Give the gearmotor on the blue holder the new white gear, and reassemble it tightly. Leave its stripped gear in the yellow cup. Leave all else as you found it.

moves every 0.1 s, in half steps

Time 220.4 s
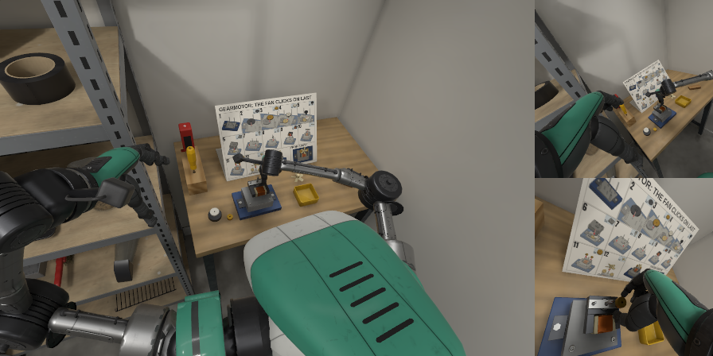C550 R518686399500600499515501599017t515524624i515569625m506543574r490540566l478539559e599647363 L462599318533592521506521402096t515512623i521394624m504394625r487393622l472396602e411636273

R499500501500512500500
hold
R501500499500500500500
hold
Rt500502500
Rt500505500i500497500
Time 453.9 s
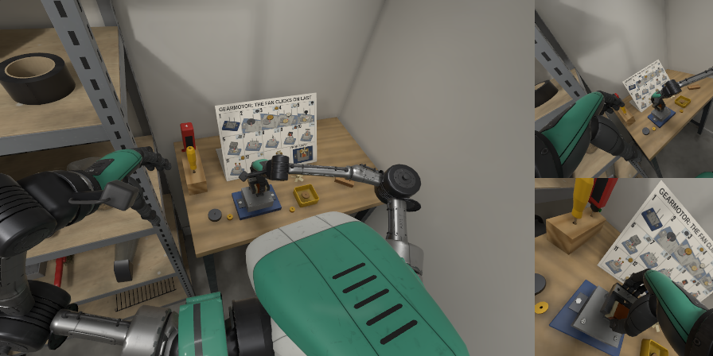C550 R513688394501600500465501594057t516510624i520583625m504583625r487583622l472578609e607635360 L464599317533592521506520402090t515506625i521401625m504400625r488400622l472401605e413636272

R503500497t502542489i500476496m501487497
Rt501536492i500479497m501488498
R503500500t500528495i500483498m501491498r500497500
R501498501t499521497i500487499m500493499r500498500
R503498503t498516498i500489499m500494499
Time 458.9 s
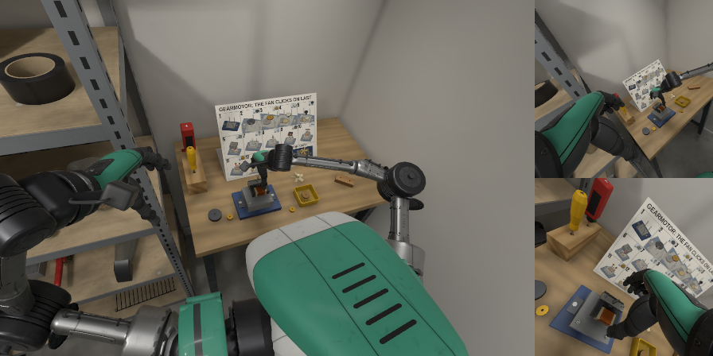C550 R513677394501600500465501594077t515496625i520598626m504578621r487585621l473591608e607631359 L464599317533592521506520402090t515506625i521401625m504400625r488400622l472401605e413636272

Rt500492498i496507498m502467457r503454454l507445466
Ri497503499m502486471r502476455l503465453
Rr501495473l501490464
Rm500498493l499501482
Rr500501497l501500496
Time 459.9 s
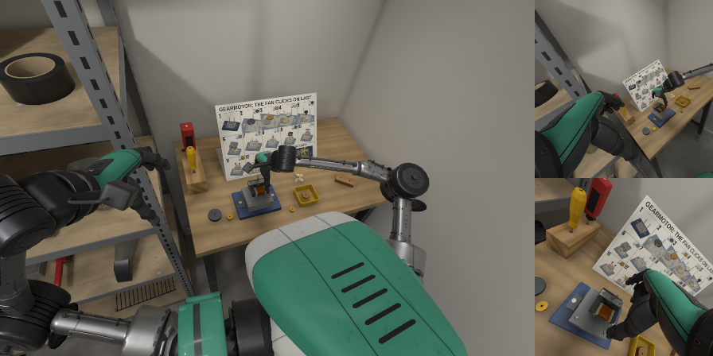C550 R517677392501600500465500594057t515499624i515600625m506544574r490540566l479539560e611632358 L463599317533592521506520402090t515506625i521401625m504400625r488400622l472401605e413636272

R595500473t500512500i500488500e591508469
R603500471500502500500t500512500i500491500e597506458
R603502468t500513500i500490500
R595522470t500512500i500489500
R579546477i500490500
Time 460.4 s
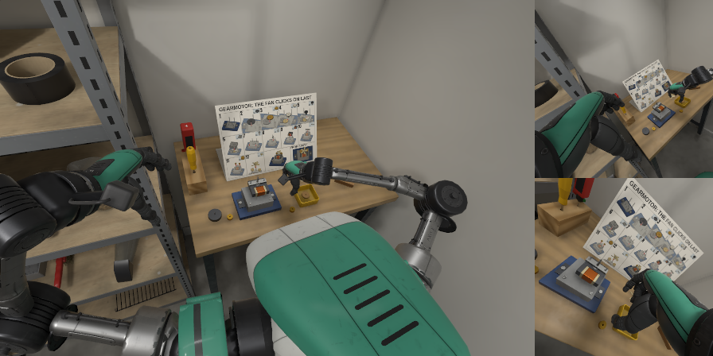C550 R541679385500600500466499594028t515519625i515581626m506544574r490540566l479539560e635635347 L464599317533592521506520402090t515506625i521401625m504400625r488400622l472401605e413636272

R552574485t500501500i500490500
R523590495t500502500i500494500
R504584499t500500499e504526502
R499566499t500513497i501487497m500500499r500500498l500500499e498518504
R499538499t499500500i500498500m500500501r500499500l500499500e496510504
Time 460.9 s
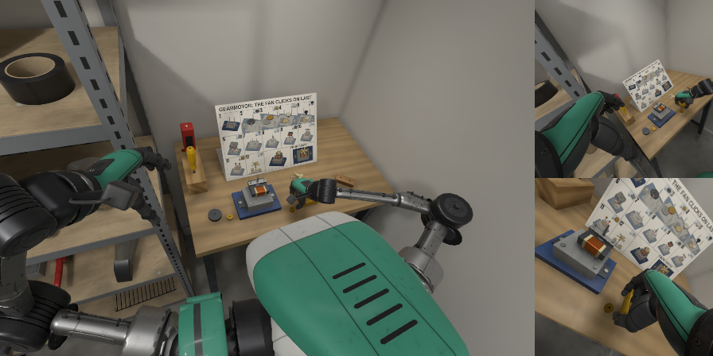C550 R548698383500600499466501594018t515524624i515570625m506544574r490540566l479539560e641644344 L464599317533592521506520402090t515506625i521401625m504400625r488400622l472401605e413636272

R500516500t500510498i501489497m500500499r500500499l500500499
Rt500495501i499505501m500500501r500500501l500500501
hold
hold
Rt500497501
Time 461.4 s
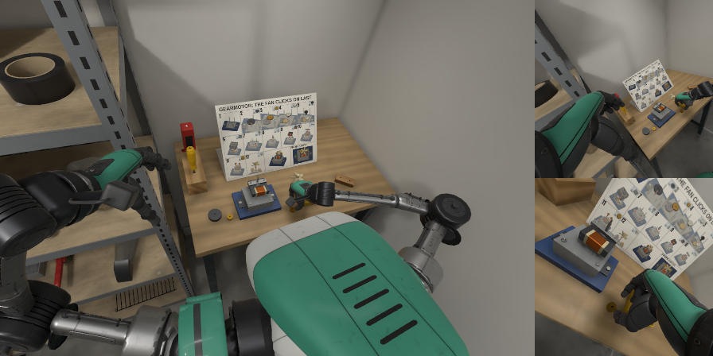C550 R548700383500600500465501594017t515524624i515569625m506544574r490540566l478539560e641644344 L464599317533592521506520402090t515506625i521401625m504400625r488400622l472401605e413636272

hold
hold
R500518500
R499534499499502499500
R500538497
R501532499
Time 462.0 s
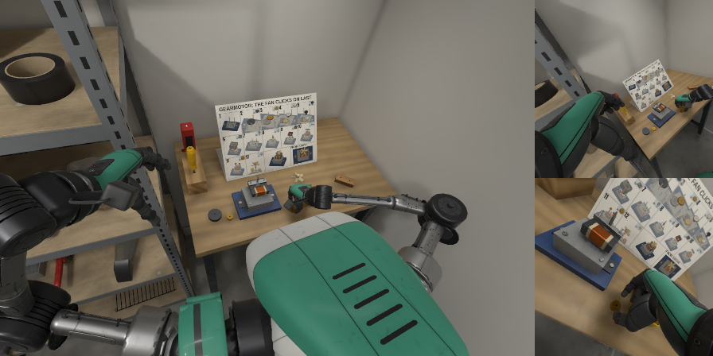C550 R548705383501600499466501594018t515523625i515570625m506544575r490540566l478539560e640646345 L464599317533592521506520402090t515506625i521401625m504400625r488400622l472401605e413636272

R501526499
R500522500
R500514500
hold
hold
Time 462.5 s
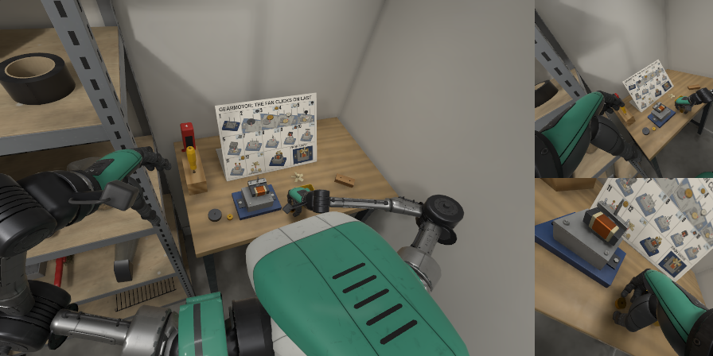C550 R548710383501600499466501594018t515523625i515570625m506544575r490540566l478539560e640648345 L464599317533592521506520402090t515506625i521401625m504400625r488400622l472401605e413636272

hold
Rt500506500i500495500
hold
Rt500506500i500495500
Rt500505500i500495500
Rt500505500i500495500
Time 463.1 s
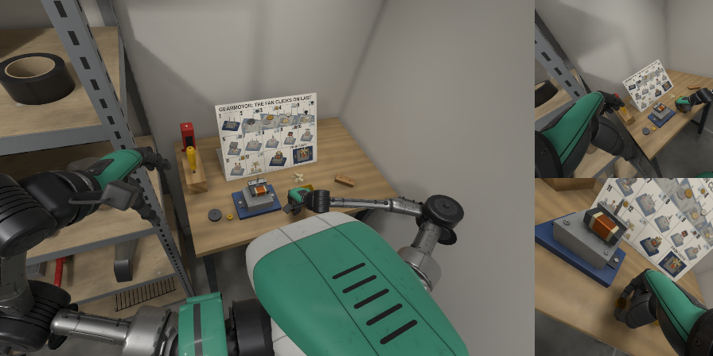C550 R548710382501600499466501594009t515530625i515564626m506544574r490540566l478539560e640648345 L464599317533592521506520402090t515506625i521401625m504400625r488400622l472401605e413636272

Rt500500499i500499500
Rt501505498i501495498m500500499r500500499l501500499
Rt501510497i502490497m500500497r500500497l501500497
Rt501513496i502487496
Rm500500497r500500497
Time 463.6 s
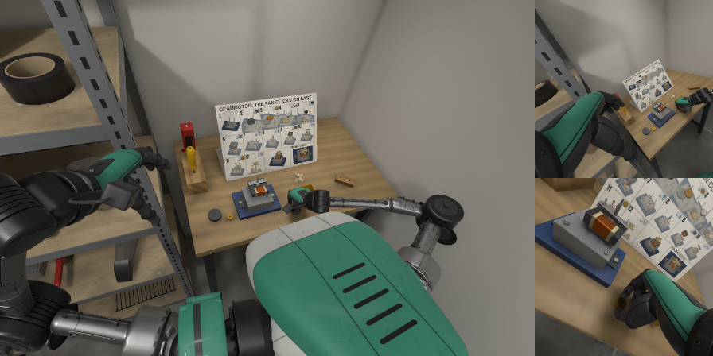C550 R548710383501600499466501594007t515531624i516562625m506544572r490540563l479539557e640648345 L464599317533592521506520402090t515506625i521401625m504400625r488400622l472401605e413636272

Rt501513496m500500497r500500497l501500497
Rm500500497
Rt502512497m500500497r500500497
Rm500500497r500500497l500500498
hold
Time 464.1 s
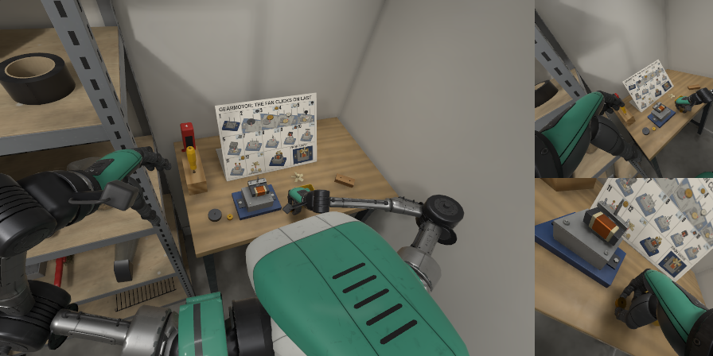C550 R548710383501600499466501594007t515531624i516562625m507544567r490540559l479539554e640648345 L464599317533592521506520402090t515506625i521401625m504400625r488400622l472401605e413636272

R500490500m500500497r500501497l500500498
R500472500
R500448500m500500497l500501498e502478496
R500426500e505468493
R500410500m500501498r499501499e502464493
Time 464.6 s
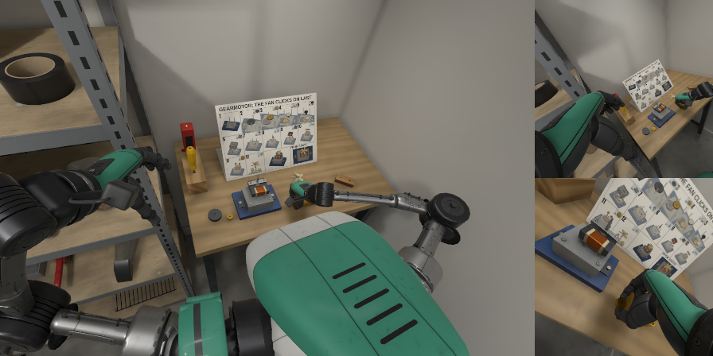C550 R548699383501600499466501594007t515531624i516562625m507544564r490541557l479540552e640644344 L464599317533592521506520402090t515506625i521401625m504400625r488400622l472401605e413636272

R501400499e503462492
R491400502r500502499l500501499
R474406513
R449432527
R426464540
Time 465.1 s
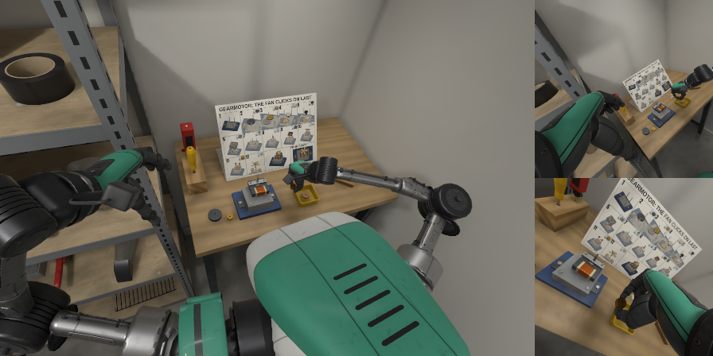C550 R541677387501600499466501594008t515531624i516562625m507545563r490543556l478541551e635635347 L464599317533592521506520402090t515506625i521401625m504400625r488400622l472401605e413636272

R410488550
R405500554e407482544
R414506548
R429510541501500501500
R451518526
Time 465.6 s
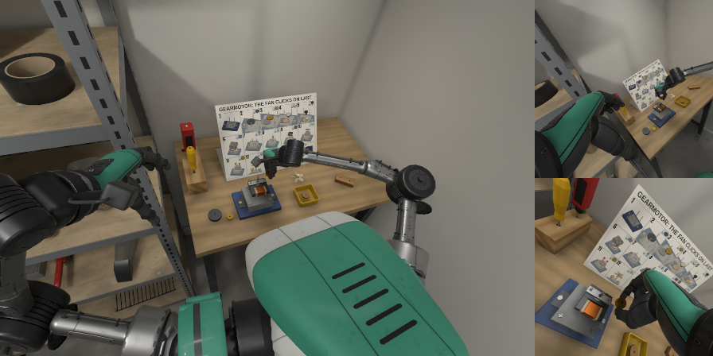C550 R520678399502600498466502594008t515531624i516562625m507545563r490543556l478541551e613632357 L464599317533592521506520402090t515506625i521401625m504400625r488400622l472401605e413636272

R477528513
R496528504
hold
hold
hold
Rt503512497
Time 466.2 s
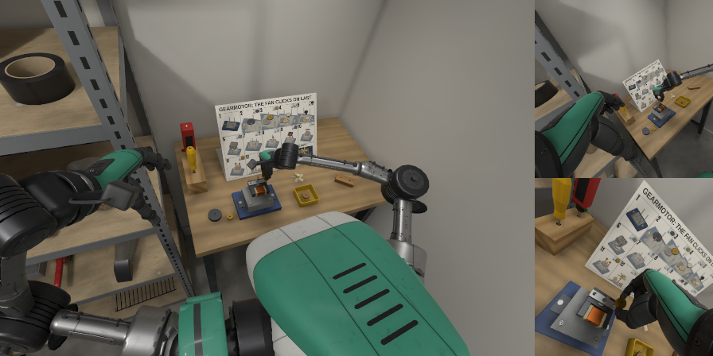C550 R518682400501600499466501594008t515531624i516562625m507545563r490543556l478541551e611634359 L464599317533592521506520402090t515506625i521401625m504400625r488400622l472401605e413636272

hold
hold
hold
R501504499499500501500
R503510500496500501500
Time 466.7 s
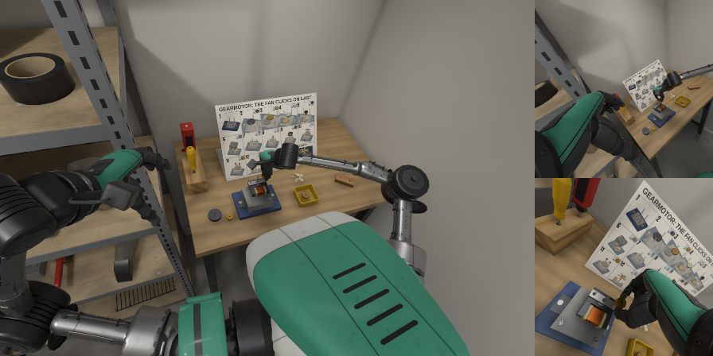C550 R519682400501600499466501594008t516531624i516562625m507545563r490543556l478541551e611634359 L464599317533592521506520402090t515506625i521401625m504400625r488400622l472401605e413636272

R503512500496500501500
R501508501
R500506500
hold
R499502499
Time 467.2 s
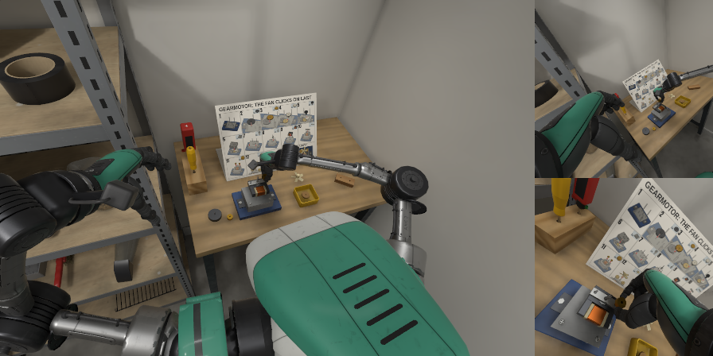C550 R519684400500600497466503594008t516531624i516562625m507545563r490543556l478541551e611635359 L464599317533592521506520402090t515506625i521401625m504400625r488400622l472401605e413636272

R499500499
R500500497
R503500497
hold
R503500500
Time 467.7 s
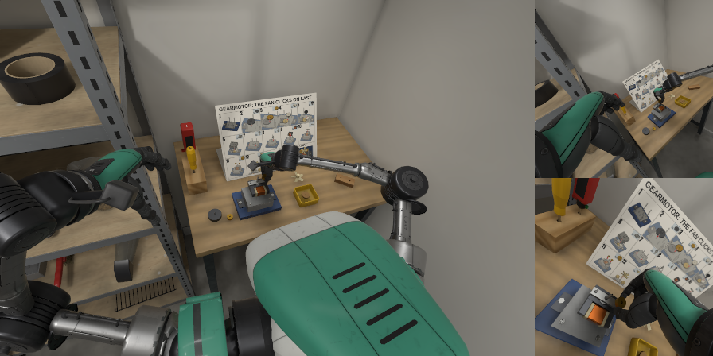C550 R519685399500600497466503594007t516531624i516563625m507545563r490543556l478541551e611635359 L464599317533592521506520402090t515506625i521401625m504400625r488400622l472401605e413636272

R501500501
hold
R499500501
hold
hold
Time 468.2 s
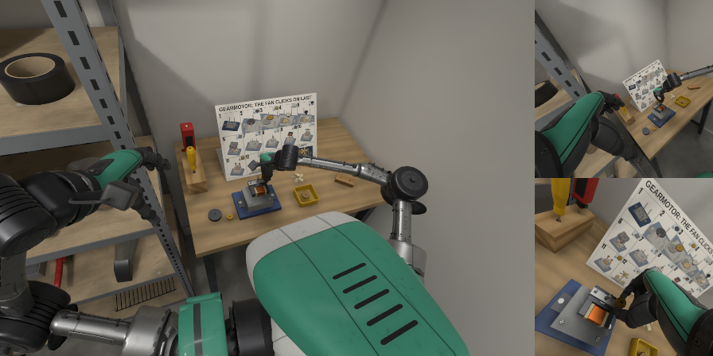C550 R519685400500600497466503594007t516531624i516562625m507545563r490543556l478541551e611635359 L464599317533592521506520402090t515506625i521401625m504400625r488400622l472401605e413636272

R500500497
R500504497
R501508499
R500506500
hold
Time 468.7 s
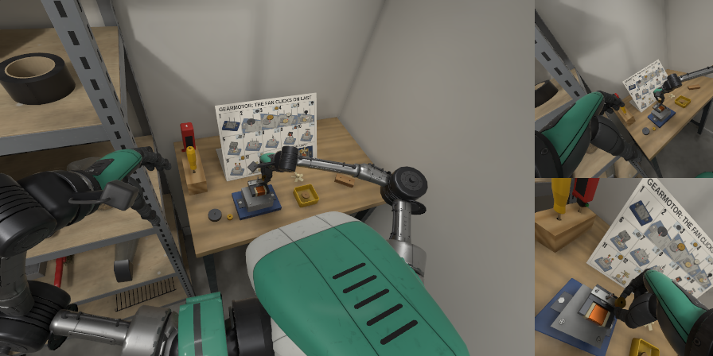C550 R519686400500600497466503594008t516531624i516562625m507545563r490543556l478541551e611636359 L464599317533592521506520402090t515506625i521401625m504400625r488400622l472401605e413636272

hold
hold
Rt500506498i501494498
Rt500499500i500499500
Ri500501500
Rt500499500i500502500
Rt500498500i500502500
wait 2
Rm500499503r500499502l500499501
Rm500500506r500499504l500499503
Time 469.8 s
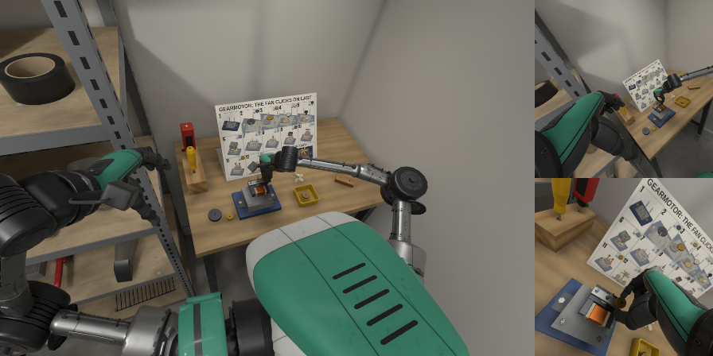C550 R519686400500600497466503594012t516528624i515565625m507545563r490543556l478541551e611636359 L464599317533592521506520402090t515506625i521401625m504400625r488400622l472401605e413636272

Rm500499504r500497505l501498507
Rt499500500m500499507r500499506
R500500500l500500503
R499502499503500500500m499500505r500500504l500500502
R505502493504500499500l500500502
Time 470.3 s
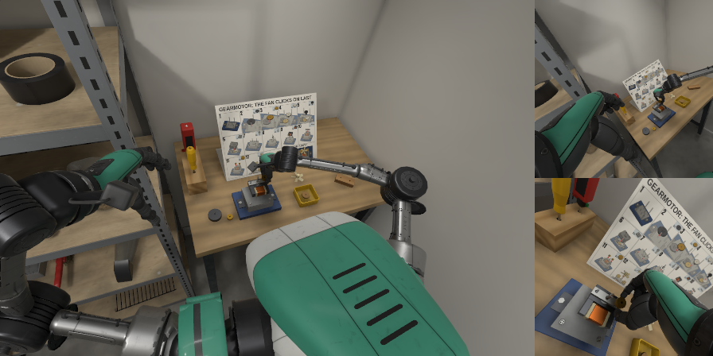C550 R519686400500600497466502594012t515528624i516566625m507543572r491541564l478540557e611636359 L464599317533592521506520402090t515506625i521401625m504400625r488400622l472401605e413636272

R516500485m500500502
R525498480i499500500m500500501r499500501
R529498479
R515500505i500494499e512494495
R488500555i501493499
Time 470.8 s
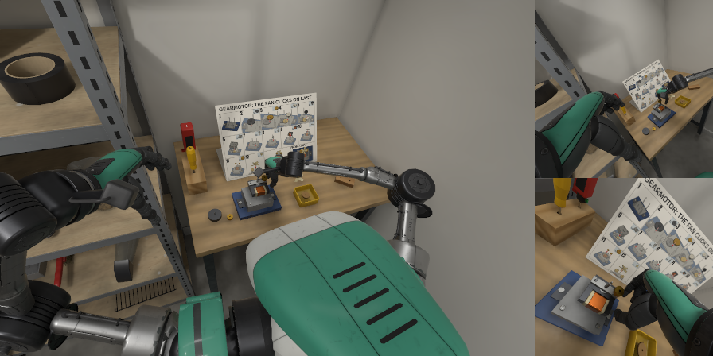C550 R524686397501600499466501594013t515528624i514568626m506543574r490540566l478539559e616636358 L464599317533592521506520402090t515506625i521401625m504400625r488400622l472401605e413636272

R472500564
R476502524i500499500
R481498488i500501500
R475498479501500501500t503501500
R467498487t506500500
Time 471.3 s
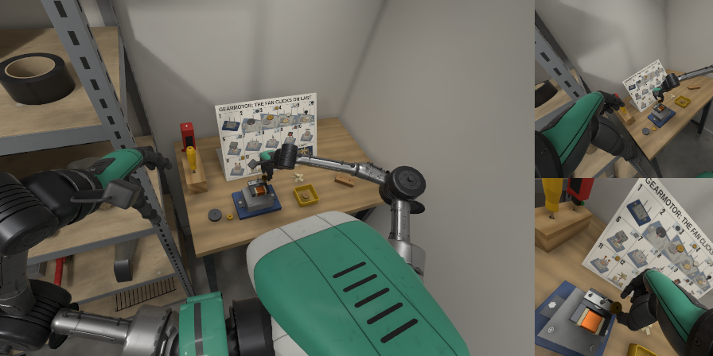C550 R519687403501600499466502594014t508525624i515566625m506543574r490540566l478539559e610636360 L464599317533592521506520402090t515506625i521401625m504400625r488400622l472401605e413636272

R462498502t510502500
R474498486t512507500
R504498445t512513499e520486492
R524500437t504510499e536488489
R527498476t498502500
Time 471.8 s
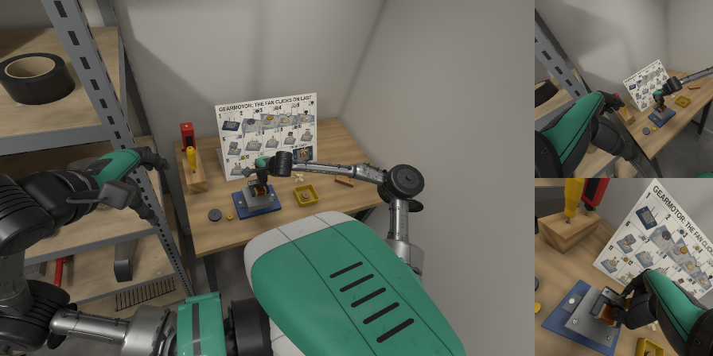C550 R516686395500600499466501594011t520529624i515566625m506543574r490540566l478539559e610634359 L463599317533592521507520402090t515506625i521401625m504400625r488400622l472401605e412636272

R522498510t496499500
R529502520t496498500
R538502514i498498499
R545502502t499499500i498496499
R528502513i498491498
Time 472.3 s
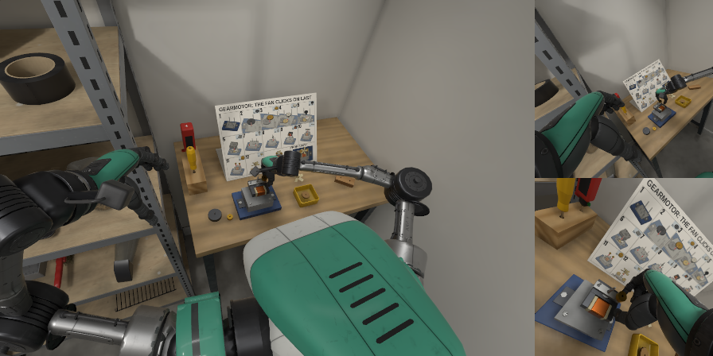C550 R522686397500600499466501594016t515528624i514574626m506543574r490540566l478539559e615636358 L463599317533592521506520402090t515506625i521401625m504400625r488400622l472401605e412636272

R495500554i500489498
R472498561i500496499
R472500523i500500501e474498507
R479500489e486492502
R475498479e481494503
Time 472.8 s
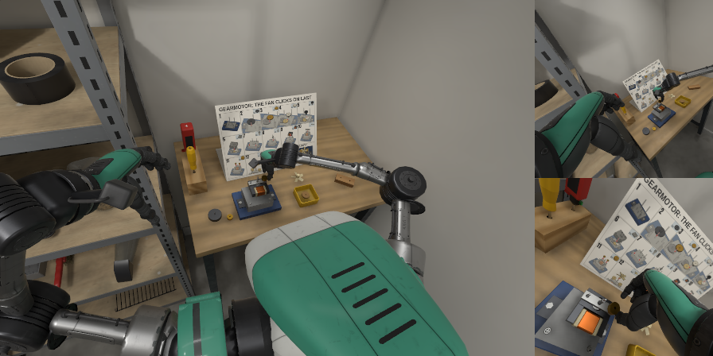C550 R519686404501600498467502594014t510526624i515566626m506543574r490540566l478539559e611636359 L463599317533592521506520402090t515506625i521401625m504400625r488400622l472401605e413636272

R467498487t506502500e473496506
R462500502t509504500e469500507
R475500488t511508500e486496502
R505498446t510514499e519492494
R527500438t503509499e534492490
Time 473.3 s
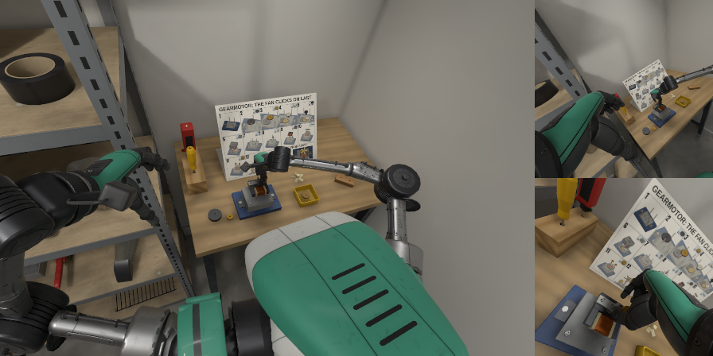C550 R514686398501600499466501594012t518527625i515566626m506543574r490540566l478539559e608635360 L463599317533592521507520402090t515506625i521401625m504400625r488400622l472401605e412636271

R528498474t498501500
R515498508t496498500
R508500515i499498499
hold
Ri498501499
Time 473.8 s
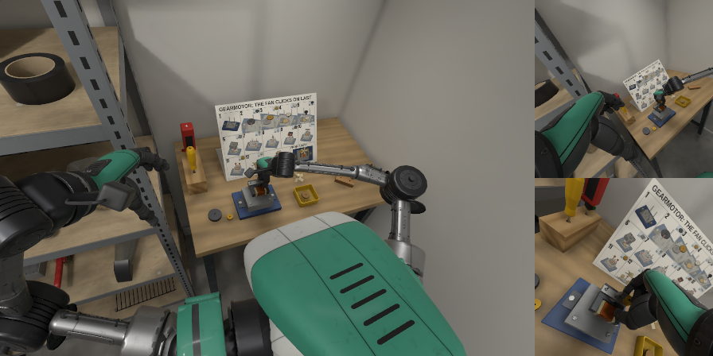C550 R516686395500600499465501594011t515528624i516564625m506543574r490540566l478539559e611635359 L463599317533592521507520402090t515506625i521401625m504400625r488400622l472401605e413636272

hold
R518500508i498502500
R529500514
R541498512i497501500
R545500499
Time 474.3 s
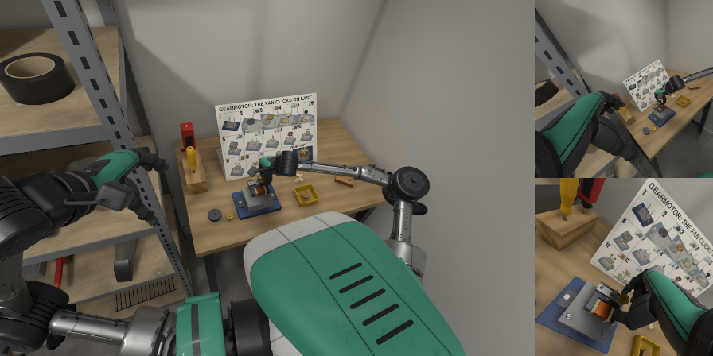C550 R520686397500600499466501594016t515528624i514574626m506543574r490540566l478539559e614635358 L463599317533592521506520402090t515506625i521401625m504400625r488400622l472401605e413636272

R525500510i499492498
R492500553i500491498
R472500564i500497500
R472502526e474498507
R479500489i500500501e487488501
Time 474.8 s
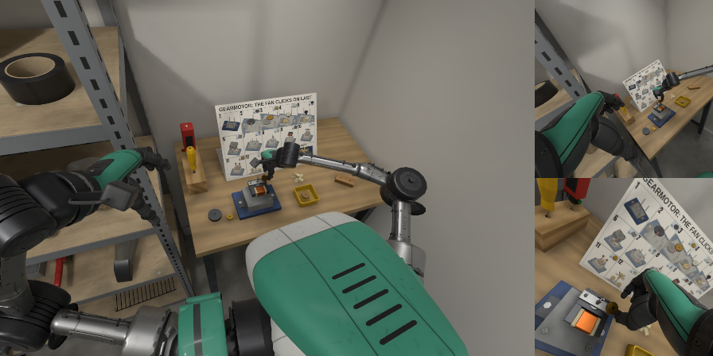C550 R520687405501600498466502594014t512526624i515566625m506543574r490540566l478539559e611637359 L463599317533592521506520402090t515506625i521401625m504400625r488400622l472401605e413636272

R477498478e483490502
R468498486t506501500
R460498501t510502501
R474500486t512506500
R502500446t512513499
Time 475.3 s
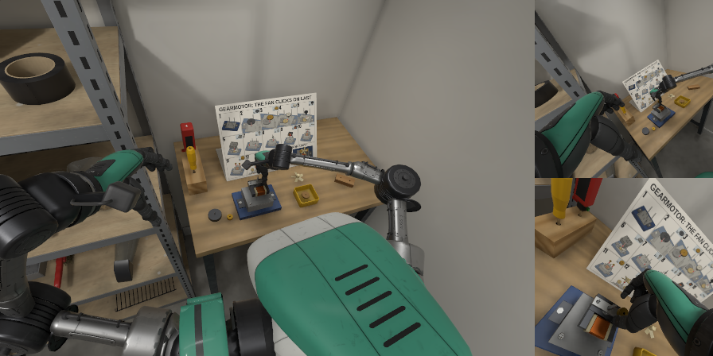C550 R514686401501600499466502594019t515521625i515566626m506543574r490540566l478539559e606635360 L464599316533592521506520402090t515506625i521401625m504400625r488400622l472401605e413636272

R525500439t504510499
R527496476t498502500
R522496510t496499500
R527500521i499498499
R538500514t498498500e529494490
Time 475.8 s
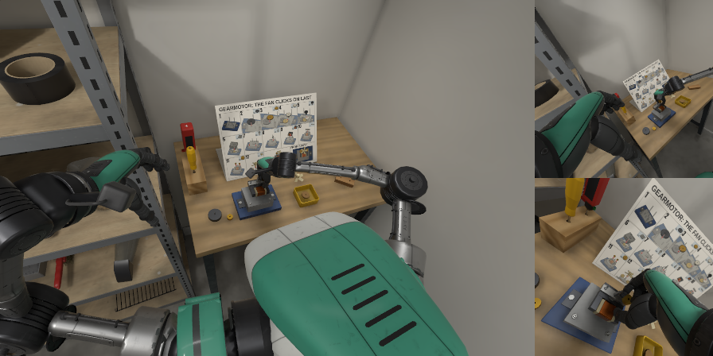C550 R517686395500600499465501594012t516528624i517569626m506543574r490540566l478539559e612636359 L463599316533592521507520402090t515506625i521401625m504400625r488400622l472401605e412636271

R548500502e535494487
R529500511i499491498
R495500554i500489498
R470498562i500496499
R472502526i500500501
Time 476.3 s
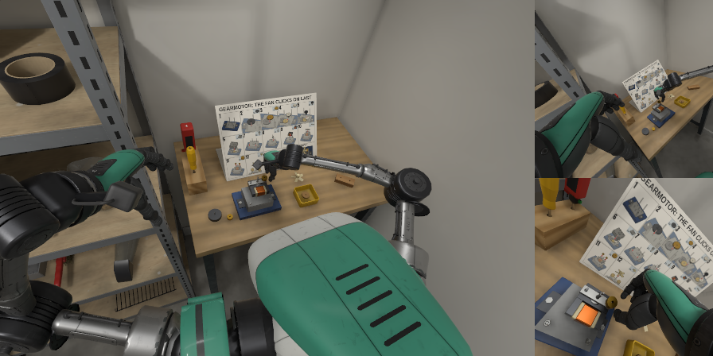C550 R521686404500600498466502594012t515527625i515564625m506543574r490540566l478539559e612636359 L464599317533592521506520402090t515506625i521401625m504400625r488400622l472401605e413636272

R479500489i500502501
R477500478
R468500486t507503500
R462498502t509504500
R474498486t511508500e487492501
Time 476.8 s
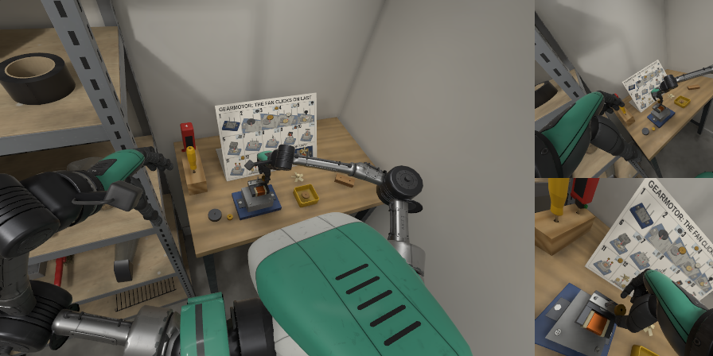C550 R516686402501600498466502594023t509517625i515566626m506543574r490540566l478539559e607636360 L465599317533592521506520402090t515506625i521401625m504400625r488400622l472401605e413636272

R502498446t511514499e517484492
R525500439t505511498e536488489
R528500474t499501500e524500494
R524500511t496498500
R527500521i499498499
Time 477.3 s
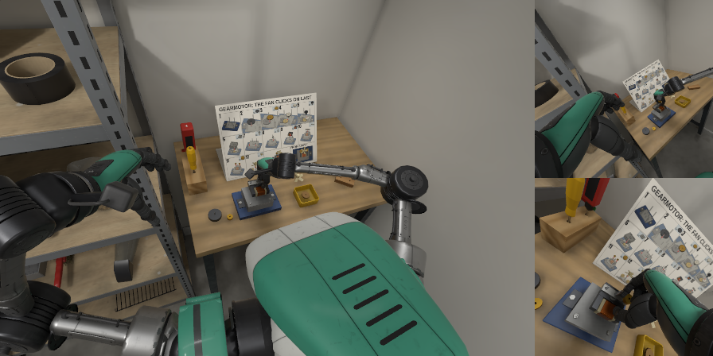C550 R517686395500600499465501594011t518530624i517567626m506543574r490540566l478539559e611635359 L463599316533592521507520402090t515506625i521401625m504400625r488400622l472401605e413636272

R538500514t497498500
R545502499i498496499
R528502510i499491498
R493500552i500489498
R472498564i500496499
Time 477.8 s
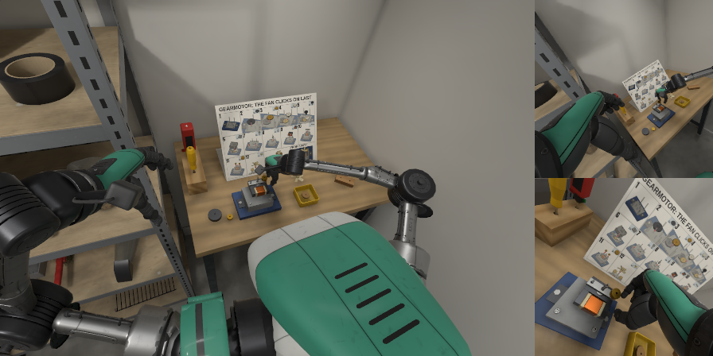C550 R523686401500600499466501594012t515528624i515566625m506543574r490540566l478539559e615636358 L465599317533592521506520402090t515506625i521401625m504400625r488400622l472401605e413636272

R472500526i500500501e474498507
R479500489i500502501e486492502
R477498478t503501500e483490502
R468498486t507500501
R460498501t510502501
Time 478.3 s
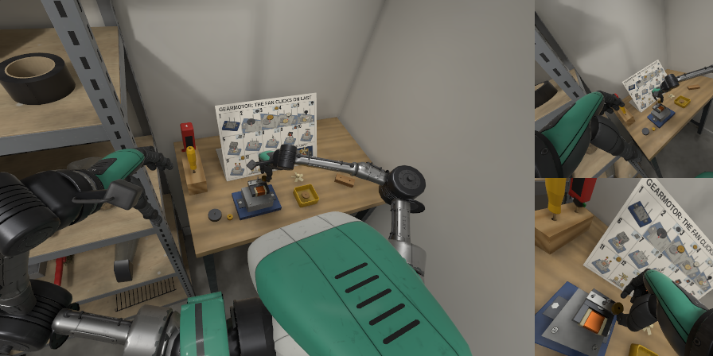C550 R517686403501600499466502594018t507522625i515566626m506543574r490540566l478539559e609635360 L465599317533592521506520402090t515506625i521401625m504400625r488400622l472401605e413636272

R474500486t512506500
R504500445t512513499
R525500439t505510498
R527498476t498502500
R515498508t496499500
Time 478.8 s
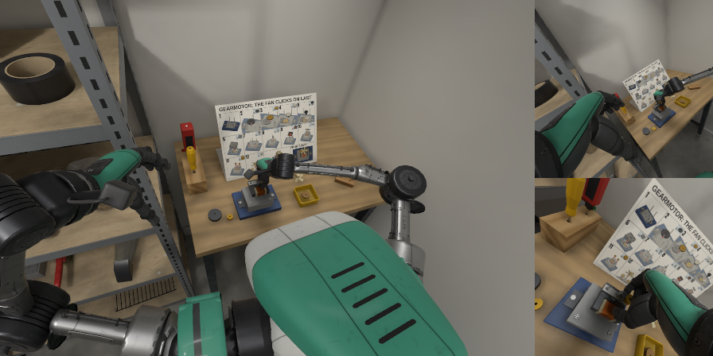C550 R517686394500600499466501594011t519530624i516568626m506543574r490540566l478539559e610635359 L464599317533592521506520402090t515506625i521401625m504400625r488400622l472401605e412636272

hold
Ri498499499
R508498506t499499500
R510498505
R517498506
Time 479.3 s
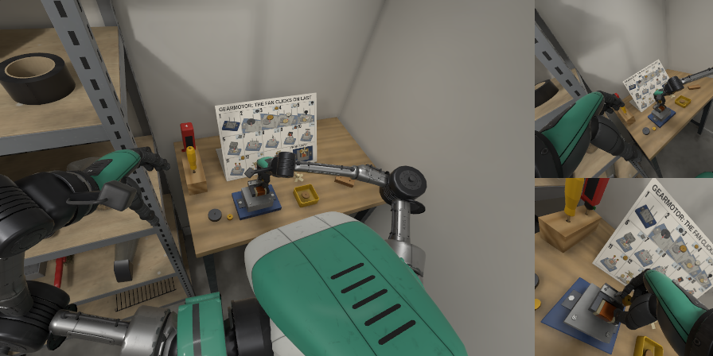C550 R517686395500600499465501594012t515528624i516566625m506543574r490540566l478539559e611635359 L463599317533592521506520402090t515506625i521401625m504400625r488400622l472401605e413636272

R529498511i498500500
R539498510i497499500e529494490
R544500498i498493499
R522500510i499490499
R489500553i500490498
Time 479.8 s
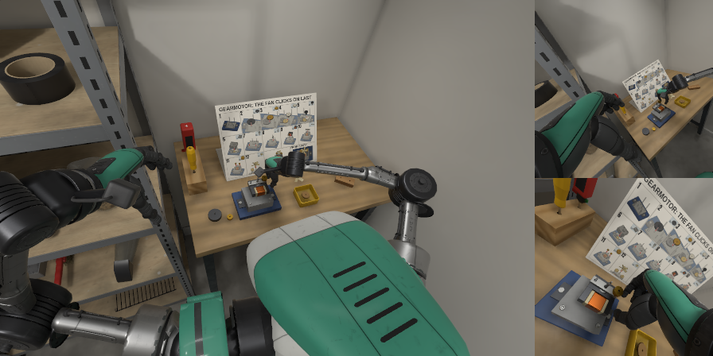C550 R524686397500600499466501594013t515527625i515567626m506543574r490540566l478539559e616635357 L464599317533592521506520402090t515506625i521401625m504400625r488400622l472401605e413636272

R472500564i500498500
R475502526i500501500
R482500489
R475498479
R467498487t506502500i500501500
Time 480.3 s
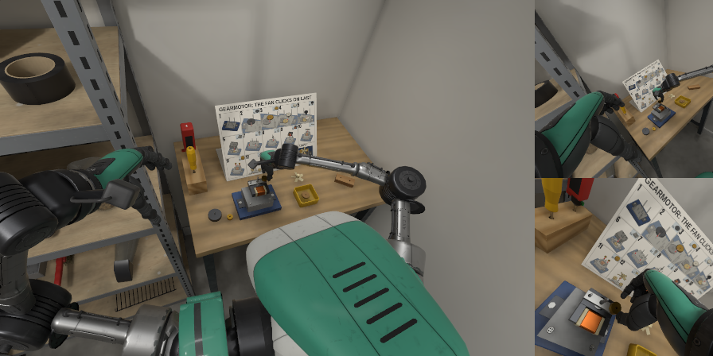C550 R519687403501600499467502594014t508525624i515566625m506543574r490540566l478539559e610636360 L464599317533592521506520402090t515506625i521401625m504400625r488400622l472401605e413636272

R460498501t509503500
R474500483t512508500e487492501
R504500445t512514499e520488492
R525500439t505511498e536488489
R527498476t499501499
